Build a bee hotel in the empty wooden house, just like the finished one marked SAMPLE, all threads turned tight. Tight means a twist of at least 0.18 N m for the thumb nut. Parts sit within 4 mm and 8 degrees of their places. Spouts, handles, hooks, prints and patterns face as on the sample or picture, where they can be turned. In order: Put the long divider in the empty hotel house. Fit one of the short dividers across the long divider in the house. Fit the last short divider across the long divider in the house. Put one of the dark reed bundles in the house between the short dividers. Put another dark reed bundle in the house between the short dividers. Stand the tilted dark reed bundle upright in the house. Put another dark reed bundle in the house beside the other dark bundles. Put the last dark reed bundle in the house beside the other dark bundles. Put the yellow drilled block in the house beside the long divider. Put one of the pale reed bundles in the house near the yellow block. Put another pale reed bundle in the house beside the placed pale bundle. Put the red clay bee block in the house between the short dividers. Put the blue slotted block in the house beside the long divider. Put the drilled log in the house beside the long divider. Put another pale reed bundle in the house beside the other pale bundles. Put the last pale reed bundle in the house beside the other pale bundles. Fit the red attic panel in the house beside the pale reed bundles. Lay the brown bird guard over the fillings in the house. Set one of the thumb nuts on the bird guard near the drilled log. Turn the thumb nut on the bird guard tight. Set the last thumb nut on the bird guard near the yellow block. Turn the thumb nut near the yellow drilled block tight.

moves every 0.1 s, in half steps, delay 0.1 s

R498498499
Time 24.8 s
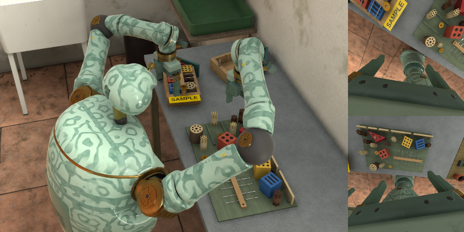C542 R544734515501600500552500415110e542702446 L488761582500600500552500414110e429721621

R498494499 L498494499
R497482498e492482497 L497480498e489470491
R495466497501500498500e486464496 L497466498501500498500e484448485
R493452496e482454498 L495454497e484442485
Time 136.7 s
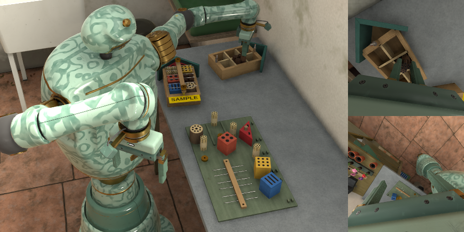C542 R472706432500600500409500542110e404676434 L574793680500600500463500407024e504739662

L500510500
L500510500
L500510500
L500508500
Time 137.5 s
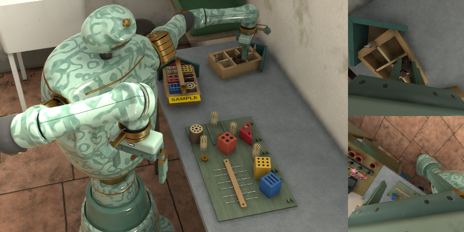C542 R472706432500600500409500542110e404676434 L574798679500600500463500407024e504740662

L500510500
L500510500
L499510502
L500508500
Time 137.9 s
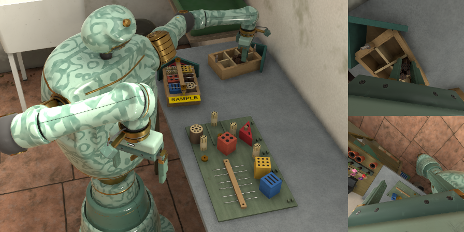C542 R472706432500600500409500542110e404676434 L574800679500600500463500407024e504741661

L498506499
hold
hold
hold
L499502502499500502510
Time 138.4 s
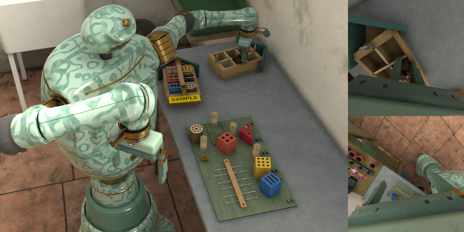C542 R472706432500600500409500542110e404676434 L574801679501600500463500407024e504741661

L499502502500500500505
L500502500
hold
hold
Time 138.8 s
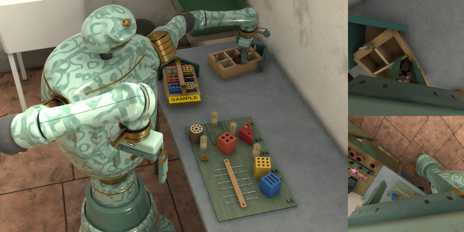C542 R472706432500600500409500542110e404676434 L574802680500600500463500407029e504741661

hold
L500486500e500502500
L499470497e499498502
L498450489
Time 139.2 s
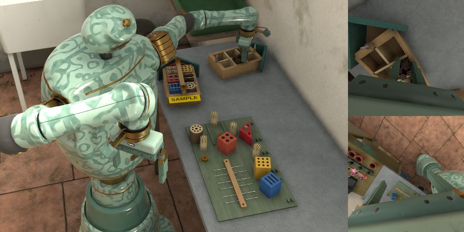C542 R472706432500600500409500542110e404676434 L574800679501600500463500407029e504741661

L498438474500500500539
L499446444499496502500
L499464415499494502500e491480506
L497482400500494500500e492488504
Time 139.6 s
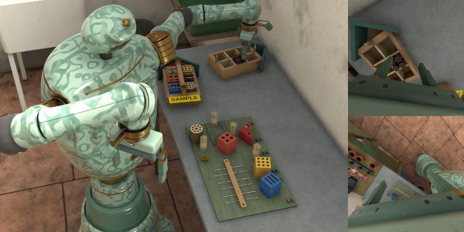C542 R472706432500600500409500542110e404676434 L574788670500600500464500407068e502737663

L497492395500494500500e499490502
L496498394497494501500e510488499
L497500392497496501500e517490497
L497500392499496502500e525486495
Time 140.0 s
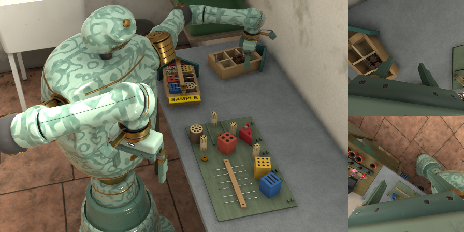C542 R472706432500600500409500542110e404676434 L573787648501600500468501405068e502734663

L497500392499494502500e534484492
L497502392497494501500e539486488
L498500394497494501500e544488484
L497500395e552486479
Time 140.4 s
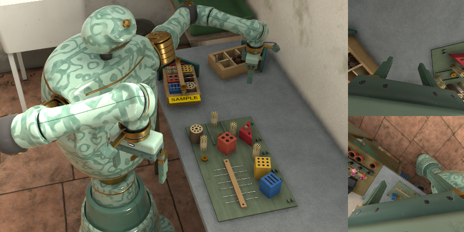C542 R472706432500600500409500542110e404676434 L573787624500600500472500404068e509731661

L496500394498496499500e558484474
L497500392500494500500e563486467
L498498394499494502500
L497500395497494501500
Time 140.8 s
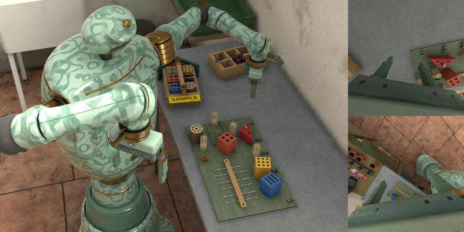C542 R472706432500600500409500542110e404676434 L572787601500600501476501403068e521728655

L497500395498496499500
L496498397498496499500
L497498395498494499500
L497498395500494500500
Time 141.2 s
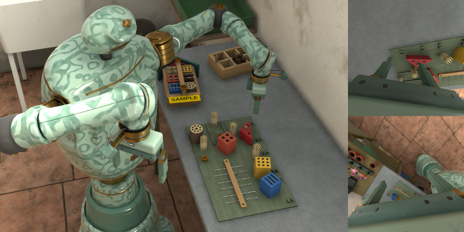C542 R472706432500600500409500542110e404676434 L571787577500600500480500402068e536724644

L497500395500496500500e559482422
L497500395498496499500
L498498398498494499500
L498498398497494501500
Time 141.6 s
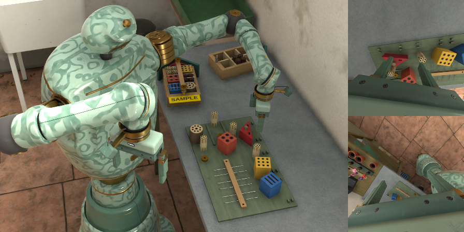C542 R472706432500600500409500542110e404676434 L571787554500600501484501401068e550721626

L498500398497494501500
L499504401498494499500
L499510408
L499520425498496499500
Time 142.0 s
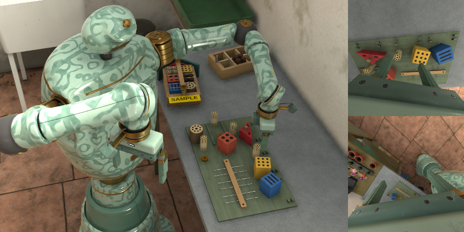C542 R472706432500600500409500542110e404676434 L570788532500600500488500401068e557720605

L500528445
L501530469
L499526490
L500514500
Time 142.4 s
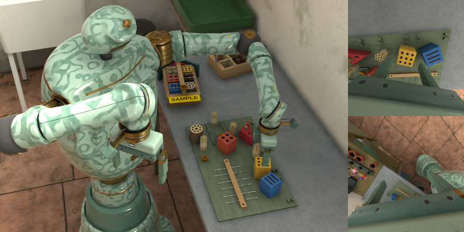C542 R472706432500600500409500542110e404676434 L570794521500600500490500401068e559722592

L502504501
hold
hold
hold
L499506502
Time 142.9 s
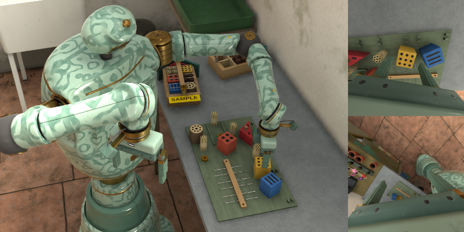C542 R472706432500600500409500542110e404676434 L570795521500600499490499401068e559723591

L499516502
L500524500
L500528500
L499524502
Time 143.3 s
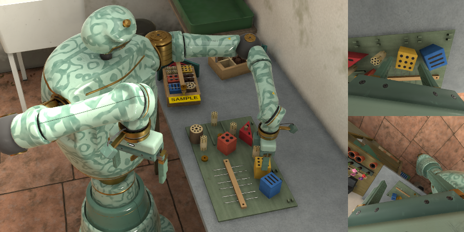C542 R472706432500600500409500542110e404676434 L570799521500600499490499401068e559725591

L499518502
L500510500
hold
hold
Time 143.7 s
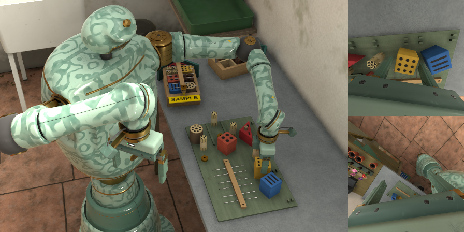C542 R472706432500600500409500542110e404676434 L570803521500600499490499401068e559727591

L499498502500500500477
hold
hold
hold
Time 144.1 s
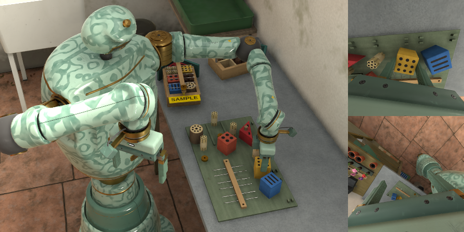C542 R472706432500600500409500542110e404676434 L570803521500600499490499401051e559727591

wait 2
L500486500
L500472500
L498450499
L498432499
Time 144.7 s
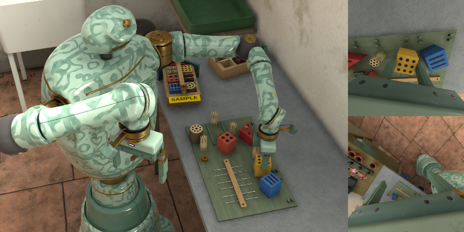C542 R472706432500600500409500542110e404676434 L570799521500600499490499401051e559726591

L499422502
L500420507
L503420528
L502426554500498500500
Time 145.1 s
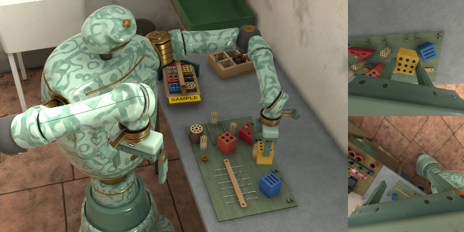C542 R472706432500600500409500542110e404676434 L570782522500600499490499401051e559718593

L504450582500492500500
L505474597502490501500
L506490603502490501500
L507498605502490501500
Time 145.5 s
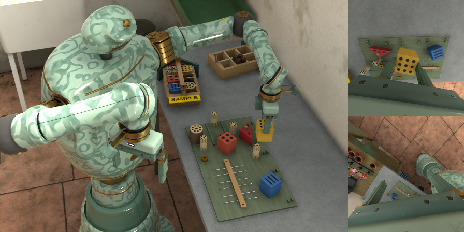C542 R472706432500600500409500542110e404676434 L572772540500600499495499400051e556714609

L507500605502490501500
L507500605502492501500
L507500605502492501500
L507500605502490501500
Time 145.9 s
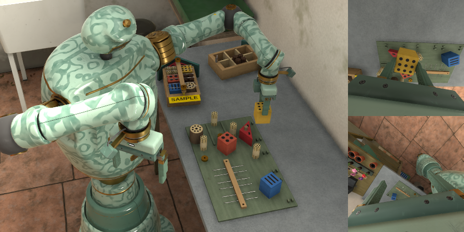C542 R472706432500600500409500542110e404676434 L573772563500600499502499400051e548718629

L505500604500490500500
L505500604500492500500
L507500605503492499500
L507500605503490499500
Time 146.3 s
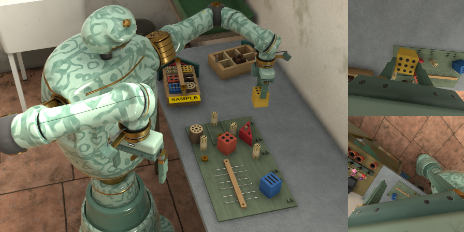C542 R472706432500600500409500542110e404676434 L575772586500600499508499400051e535723645

L507500605502490501500e445530540
L507500605502490501500e446534534
L507502605500492500500
L507500605501492498500
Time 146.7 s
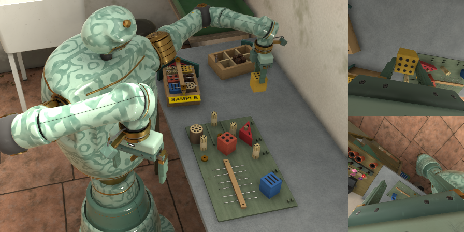C542 R472705432500600500409500542110e404676434 L577772609500600499516499401051e523730654

L506500607503490499500
L507500605502490501500e467518514
L507500605502490501500e475518510
L507500605503492499500e478514507
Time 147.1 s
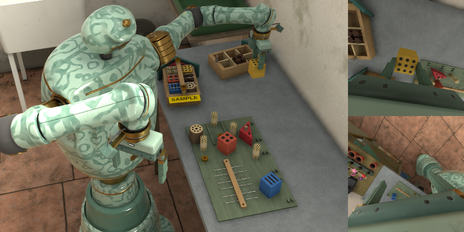C542 R472706432500600500409500542110e404676434 L579772632500600499522499403051e514734659

L507498605503492499500e482512505
L507498605501490498500e491506503
L507500605501490498500e500506500
L507500605503490499500e511508495
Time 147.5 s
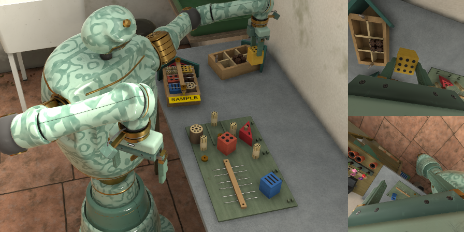C542 R472706432500600500409500542110e404676434 L580772655500600499529499404051e510736660

L508502604503490499500
L509506602503490499500
L507514591503492499500
L505524575503494499500
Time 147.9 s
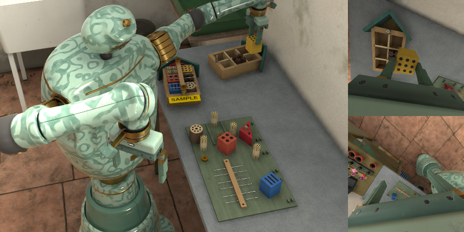C542 R472706432500600500409500542110e404676434 L582773677500600499536499407051e514737658

L502536554503496499500e522508488
L502542537
L501538520
L500528507
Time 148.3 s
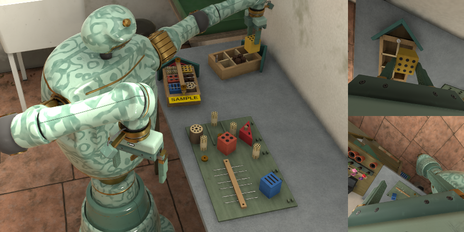C542 R472706432500600500409500542110e404676434 L583782687500600499538499407051e518738656

L501516503
L499504502
hold
hold
hold
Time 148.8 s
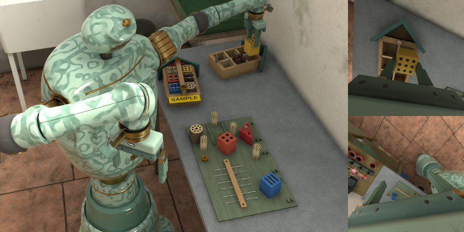C542 R472706432500600500409500542110e404676434 L583785688501600500538500407051e518739656

L500500500
L498506499
L498508499
L498510499500498500500
L500510500
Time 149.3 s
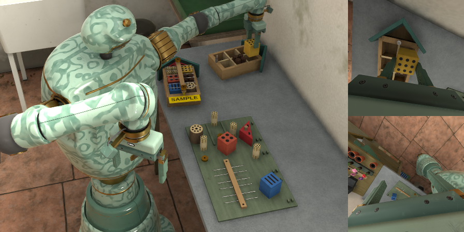C542 R472706432500600500409500542110e404676434 L583786688501600500538500407051e518739656

L500508500500500500500
L500508500
L500510500
L499508502
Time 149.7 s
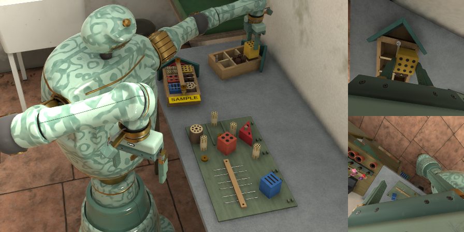C542 R472706432500600500409500542110e404676434 L583789688500600500538500408051e518740656

L497508501
L498510499
L500510500
L500508500
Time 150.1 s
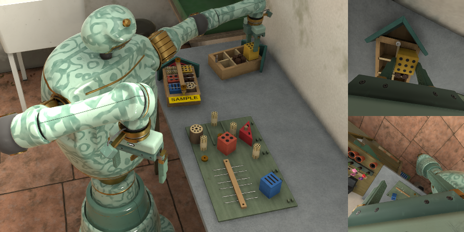C542 R472706432500600500409500542110e404676434 L583791688500600500538500408051e517740656

L500508500
L498508499
L498508499
L500510500
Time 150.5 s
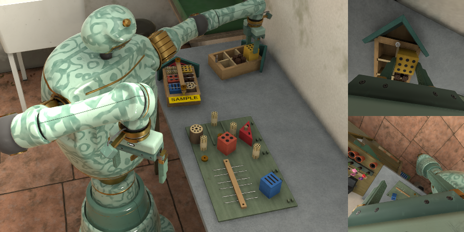C542 R472706432500600500409500542110e404676434 L583793688500600500538500408051e517741655

L499510502
L500510500
L498510499
L497508501
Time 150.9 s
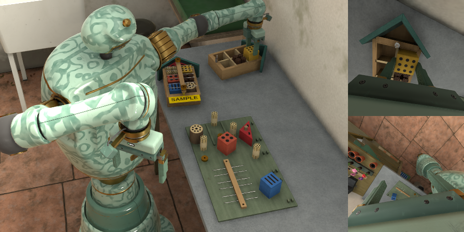C542 R472706432500600500409500542110e404676434 L583796688500600500538500408051e518742655

L499508502
L500510500
L500510500
L500508500
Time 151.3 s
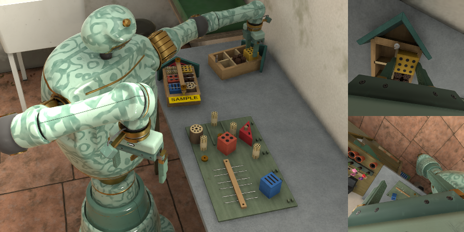C542 R472706432500600500409500542110e404676434 L583798688500600500538500408051e518742655

L498508499
L498508499
L500510500
L500510500
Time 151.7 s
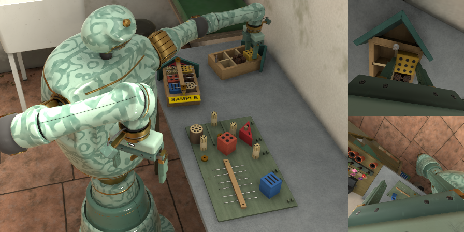C542 R472706432500600500409500542110e404676434 L583801688501600500538500408051e518743655

L500508500
L497506501
hold
hold
